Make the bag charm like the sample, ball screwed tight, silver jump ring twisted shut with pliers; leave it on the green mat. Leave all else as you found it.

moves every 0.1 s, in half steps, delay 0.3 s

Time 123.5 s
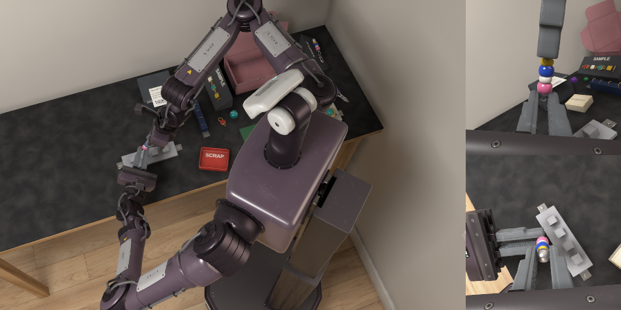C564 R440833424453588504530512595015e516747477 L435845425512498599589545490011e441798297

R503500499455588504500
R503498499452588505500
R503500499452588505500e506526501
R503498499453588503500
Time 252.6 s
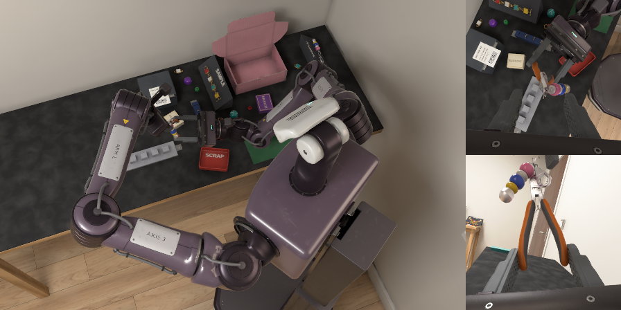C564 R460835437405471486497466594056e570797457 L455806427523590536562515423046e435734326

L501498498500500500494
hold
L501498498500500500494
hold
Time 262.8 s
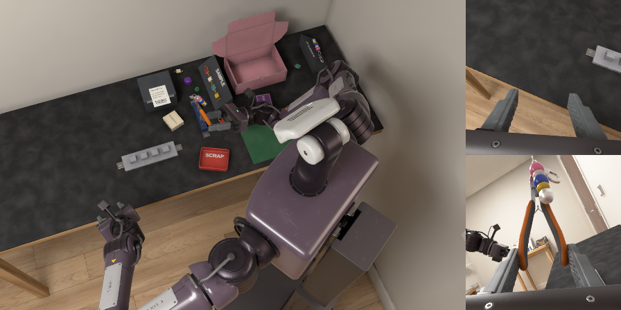C564 R485839445411471465456539581056e587795457 L412850373456571555578500562060e441761267

R541510511481488479500
R539510510479488478500
R539508510479488478500
R541508511481488479500
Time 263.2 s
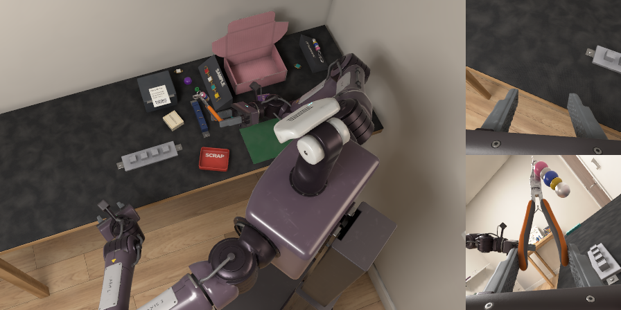C564 R495842449410482460458561567056e596788459 L412850373456571555578500562060e441761267

R541508511481488479500
R542508509479488478500
R542508509479488478500
R542508509481490479500
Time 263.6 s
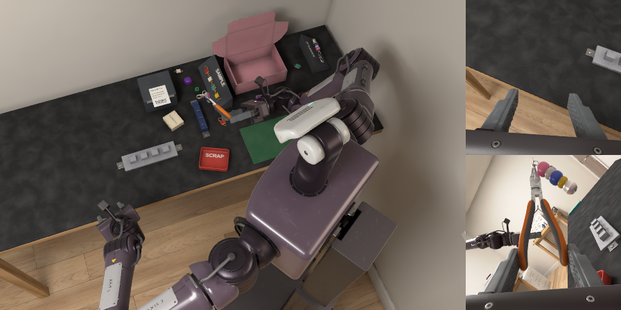C564 R502844451411490455464576554056e600785459 L412850373456571555578500562060e441761267

R542510509484490476500
R542510509488488473500
R542510509490488472500
R542512509493488471500
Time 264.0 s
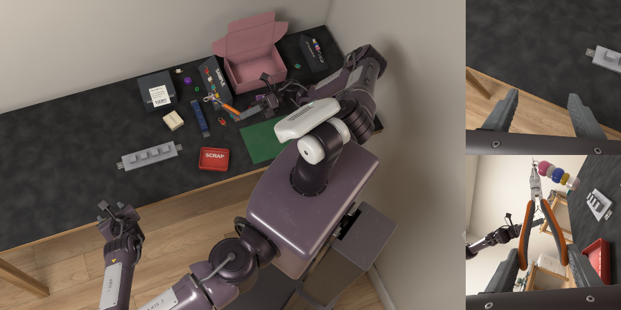C564 R513847454415499447476590536056e605779459 L412850373456571555578500562060e441761267

R542512509493488471500
R542510509493488471500
R542510509495488472500
R542508509495488472500
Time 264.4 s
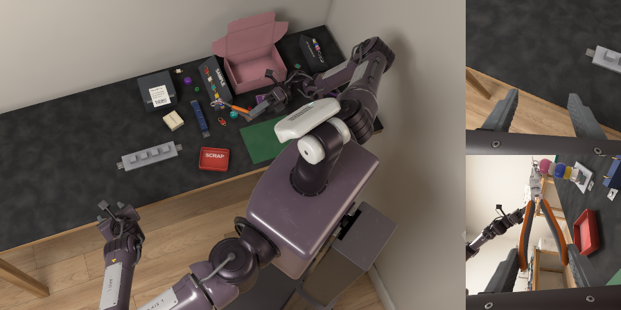C564 R521850456420511441492596528056e607773460 L412850373456571555578500562060e441761267

R540508509494490473500
R536508507495490476500e491486505
R533506505494490478500e491490505
R529506504495492481500 L501498498
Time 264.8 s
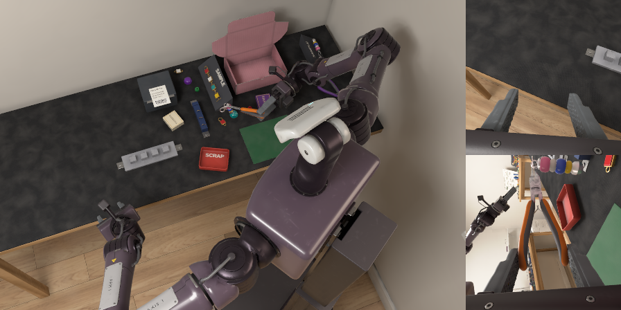C564 R531853459431526432515596523056e608764462 L412850373456571555578500562060e441761267

R532514492500494485500
R536520477503496488500
R540520467504498491500e516500494
R543516466503500493500
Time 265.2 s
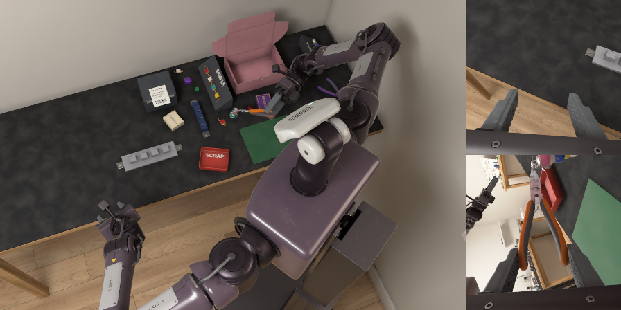C564 R538855461441534427529594520056e606761463 L412850373456571555578500562060e441761267

R545514467503498493500
R542514468506496492500
R544516469508496491500
R542516468512496492500
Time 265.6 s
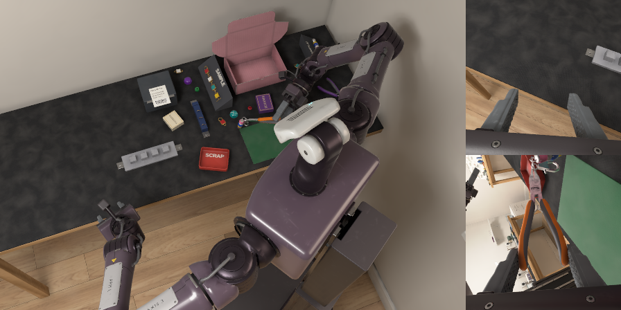C564 R546859455444540427535591522056e610761461 L412850373456571555578500562060e441761267

R540518469516494494500
R535520474519492495500
R528520481525490498500
R520518489529490499500
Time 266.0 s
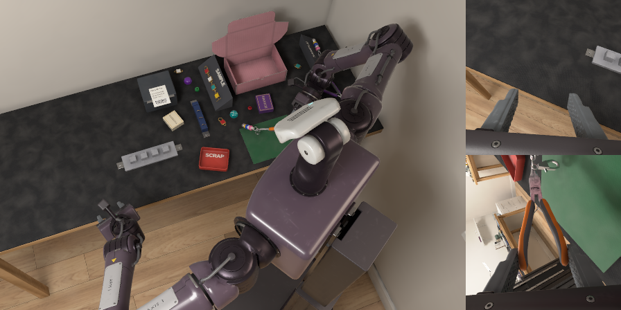C564 R556863449449548429540587529056e615759458 L412850373456571555578500562060e441761267

R514516493529490499500e526492481
R512514492528490501500e523490482
R511514494530490502500
R509514495530492502500e520484485 Le497502501
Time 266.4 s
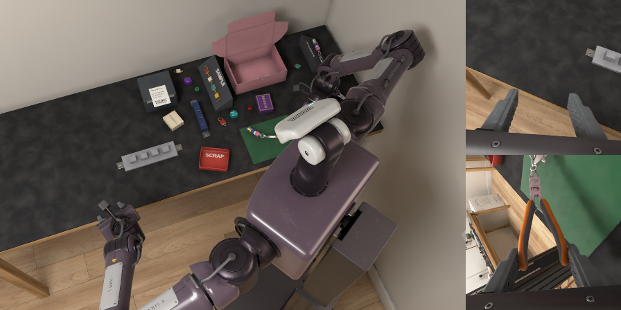C564 R562868445455564437539577550056e624759452 L412850373456571555578500562060e441761267

R508510497530494502500e514480487 Le497502501
R509512495530492502500
R505510498531492505500
R503508497529492504500
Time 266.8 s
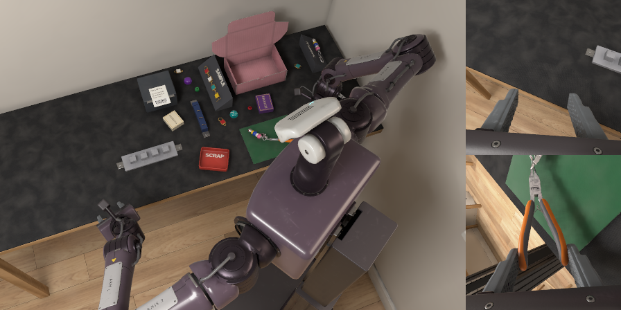C564 R564871444459575448535566566056e627757449 L412850373456571555578500562060e441760268

R505508498529492504500
R505510498529494504500
R505512498530494502500
R503510497532494503500
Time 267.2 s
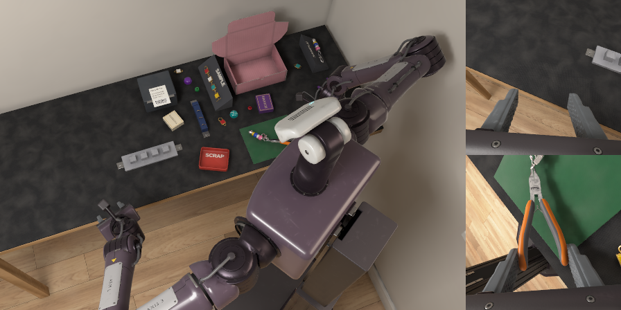C564 R565874443460584464529549582056e632754445 L412850373456571555578500562060e441761268

R503508499531496505500e499486497
R504508500531496505500e491488507
R503510499530496502500e491492511 Le496496505
R502508501529496504500e487498514
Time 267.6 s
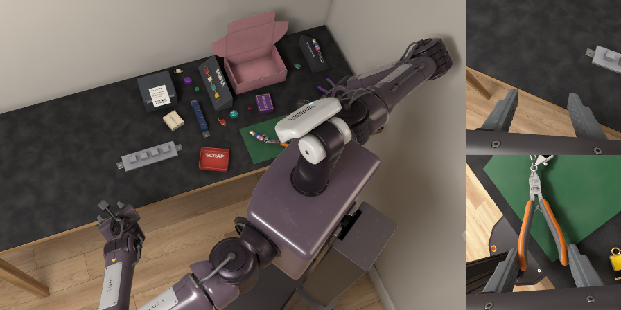C564 R566877444459590482524529592056e635752441 L412850373456571555578500562060e441761268

R503506499524496504500e487502514
R503504499519496502500
R501500498511498500500
hold
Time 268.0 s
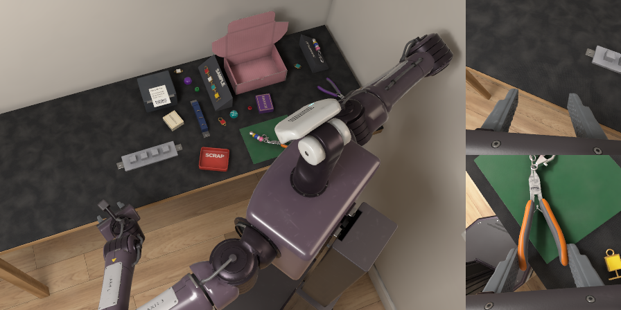C564 R567879444458591501521508597056e633750443 L412850373456571555578500562060e441760268

hold
hold
hold
R503500499
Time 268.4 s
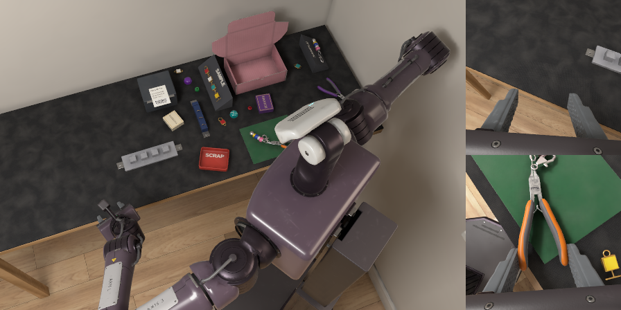C564 R567880444457590509519499598056e632750444 L412850373456571555578500562060e441760268

L500500500
hold
hold
R500498500 L503498499
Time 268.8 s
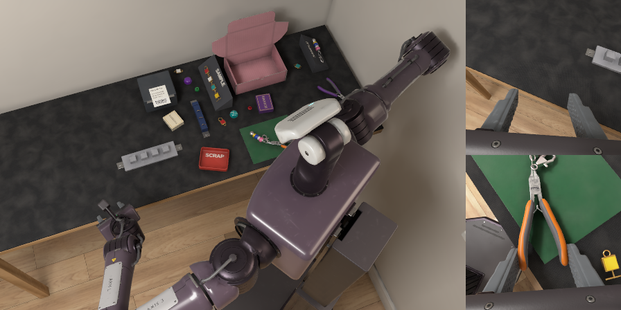C564 R567880444457590509519499598056e632750444 L412850373456571555578500562060e441760268

hold
hold
R501500498500500500510
R501500498500500500504
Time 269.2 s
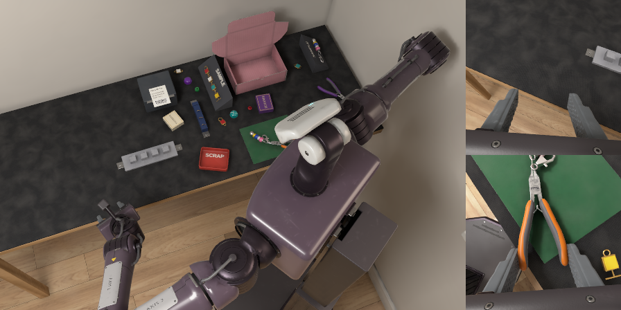C564 R567880444457590509519500598056e632750444 L412850373456571555578500562060e441760268

hold
hold
hold
hold
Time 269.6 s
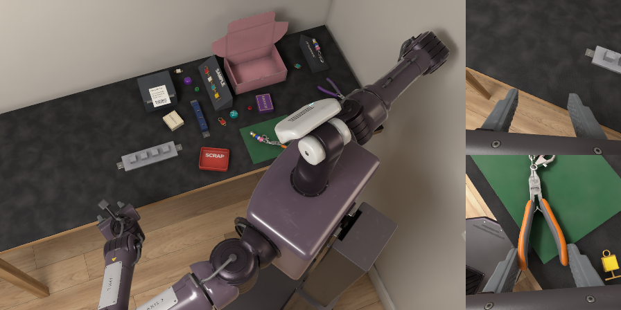C564 R567880444457590509519500598063e632750445 L412850373456571555578500562060e441760268

hold
hold
hold
R508500497
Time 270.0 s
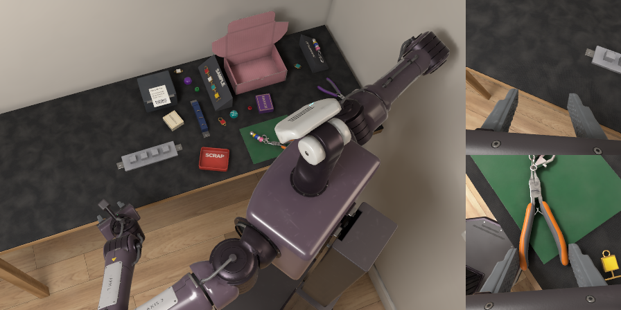C564 R567880444457590509519500598060e632750445 L412850373456571555578500562060e441760268

R515502496e496494505
R519504495e492496508
R515504496
R509500500
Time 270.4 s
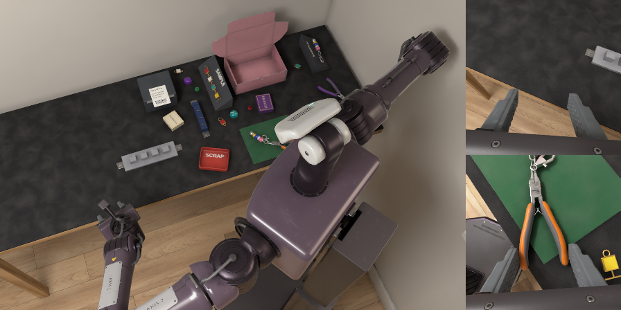C564 R568880444457590509519500598060e631750445 L412850373456571555578500562060e441760268

R505500498
hold
hold
hold
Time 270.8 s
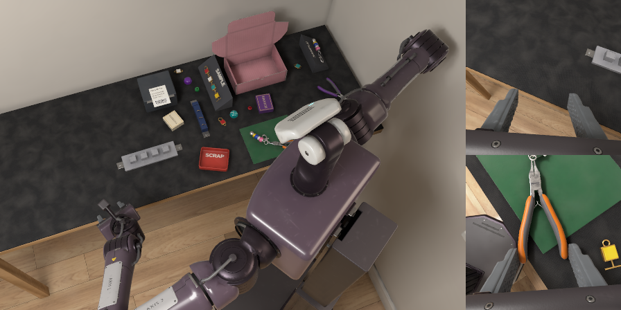C564 R570881444457590509519500598060e631749445 L412850373456571555578500562060e441760268

R501498498500500500509
hold
hold
hold
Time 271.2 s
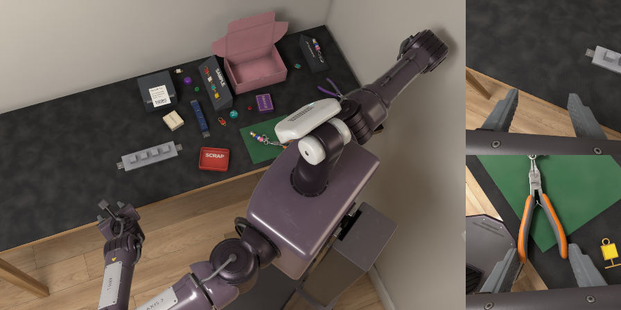C564 R570881443457590509519500598060e631749445 L412850373456571555578500562060e441760268

hold
hold
hold
R496500500500498496500
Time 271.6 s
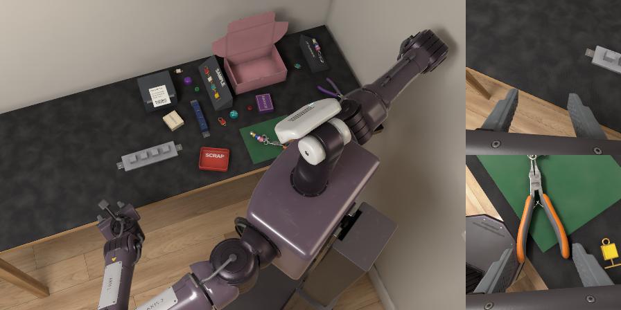C564 R570881443457590509519500598069e631749445 L412850373456571555578500562060e441760268

R487498499497494488500
R487496499497494488500
hold
hold
hold
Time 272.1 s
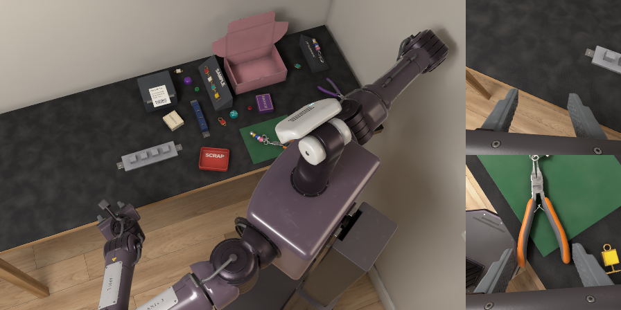C564 R568881444462592506516500599069e631750445 L412850373456571555578500562060e441760268

hold
R501500498500500500460
R501500498500500500460
R501498498500500500460
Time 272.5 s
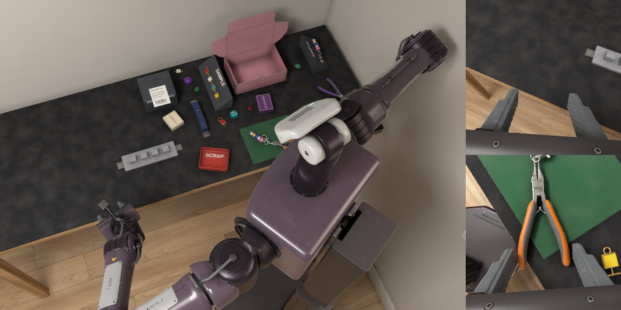C564 R568880444463593506516500599069e631750446 L412850373456571555578500562060e441760268

R501498498500500500460
R501498498500500500490
R501498498502500501490
R500498500502500501490
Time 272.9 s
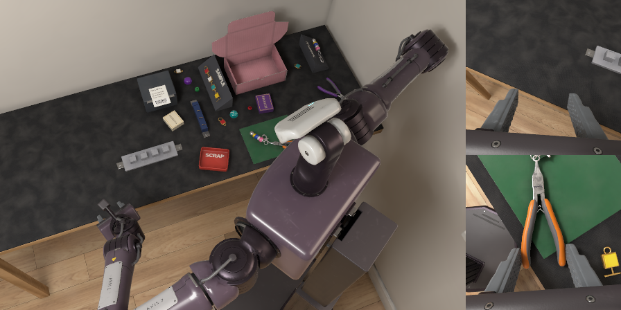C564 R568880444463593506516500599053e631750446 L412850373456571555578500562060e441760268

R501500498
hold
hold
hold
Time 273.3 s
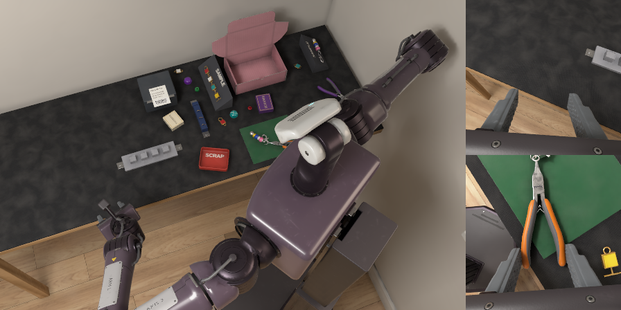C564 R568880444463593506516500599053e631750446 L412850373456571555578500562060e441760268

R514490497
R524482500503498497500
R519472511511496494500
R510464522518496488500
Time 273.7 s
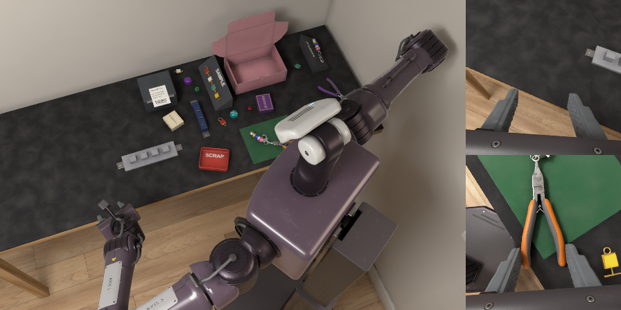C564 R568880444463593506516500599053e631750446 L412850373456571555578500562060e441760268

R508456532524494484500
R508450536529494482500
R509446539531494483500
R509446539531494483500
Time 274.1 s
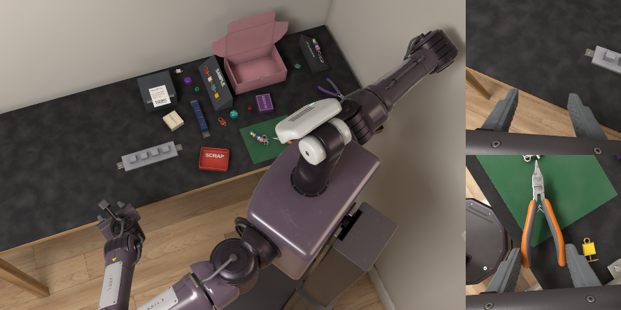C564 R572874447469594515513489599053e634744441 L412850373456571555578500562060e441760268

R509446539532494481500
R509444539532492481500e510486478
R509444541530492480500
R510446543529494482500
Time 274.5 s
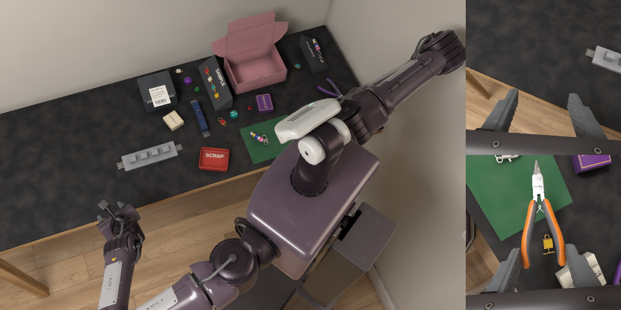C564 R574860457483591539503461592053e637737435 L412850373456571555578500562060e441760268

R511456546527490483500
R509470554521486483500
R509486565509478484500
R510500572499470487500e502506494
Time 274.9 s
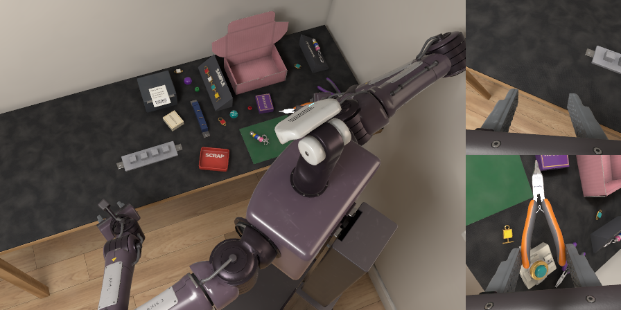C564 R576849467492582557490443581053e638734431 L412850373456571555578500562060e441760268

R511510575495468487500e504508500
R513514575493468486500
R509520569490472489500
R507526560485478494500
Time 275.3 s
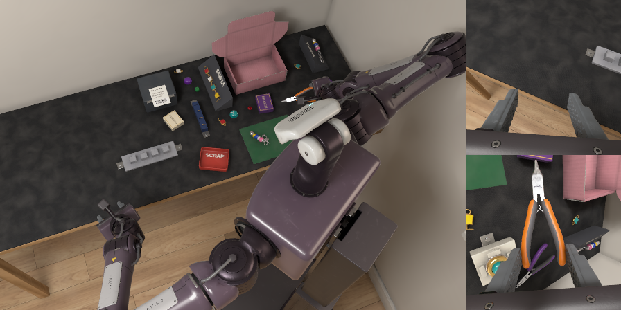C564 R578848481490581558470442576053e638734431 L412850373456571555578500562060e441760268

R504534545480490502500
R499540532472502510500
R498544525468508512500
R497544523468510514500
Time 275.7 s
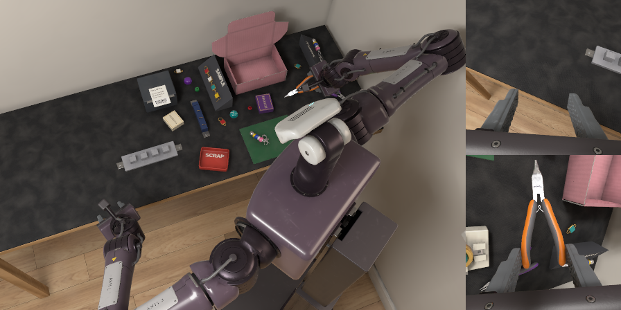C564 R580855497485588545452454575053e635739437 L412850373456571555578500562060e441760268

R495546522468510514500
R496544520468508512500
R497542518468508512500
R497538518471508511500
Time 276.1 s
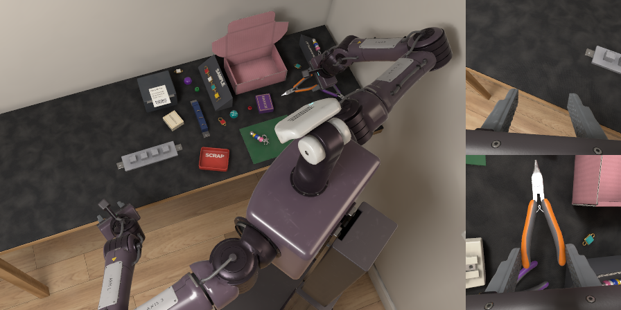C564 R579866503477595523462470587053e630747446 L412850373456571555578500562060e441760268

R495534515476506509500
R496528514479504508500
R498524510482504507500
R499518508486504507500
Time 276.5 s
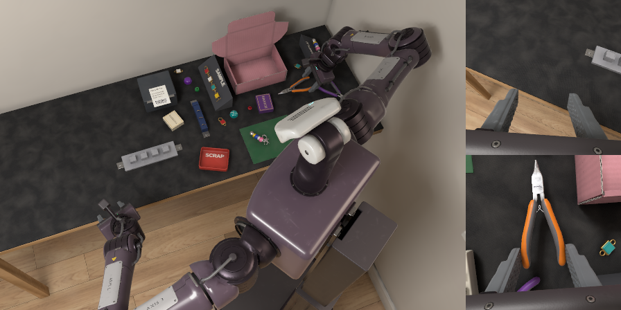C564 R578874508471595505468486594053e624755452 L412850373456571555578500562060e441760268

R499514506489504506500
R498510504492504503500
R498504499496502500500
hold
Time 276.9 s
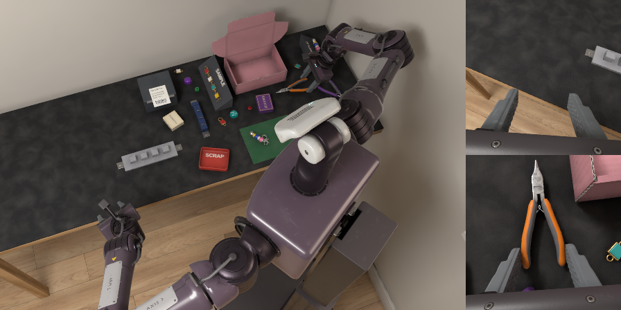C564 R577879510465593493472497596053e616763457 L412850373456571555578500562060e441760268

R501496498
hold
hold
R501498498
R501498498499500502523
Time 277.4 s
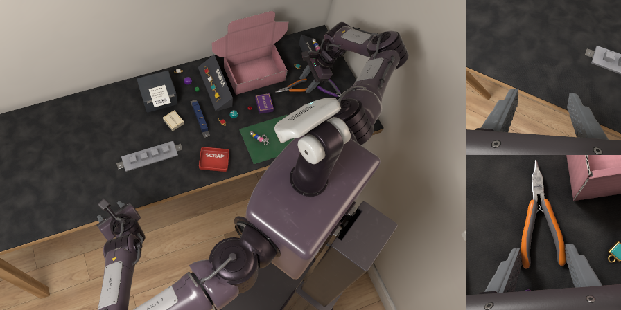C564 R577881511465593490473500596053e614766458 L412850373456571555578500562060e441760268

hold
hold
hold
hold
hold
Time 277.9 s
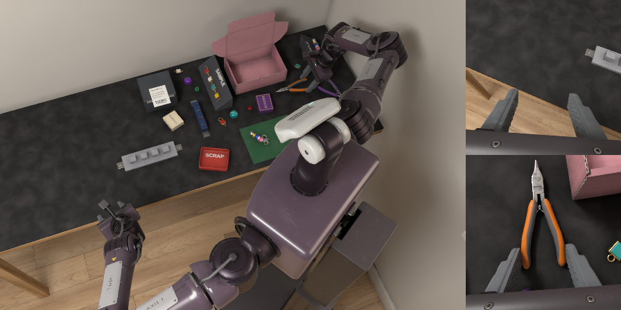C564 R577881511464593490473500596054e613766459 L412850373456571555578500562060e441760268

hold
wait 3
R500486496
R500464496
R501444498
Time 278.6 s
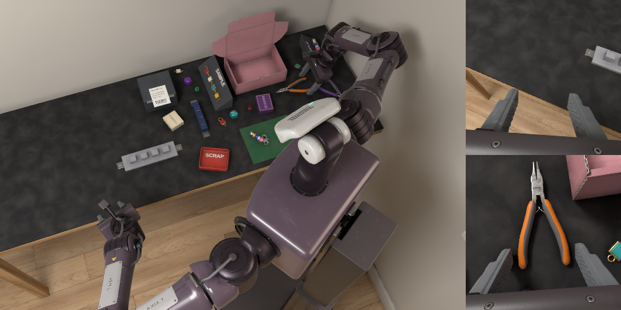C564 R577881511464593490473500596076e613766459 L412850373456571555578500562060e441760268

R501432498
R501428498
R499428497
R500436496
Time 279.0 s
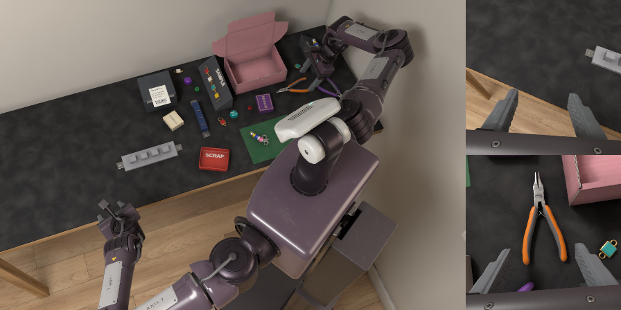C564 R577872511464593490473500596076e616762457 L412850373456571555578500562060e441760268

R500446496
R499454497
R501462498
R500474496
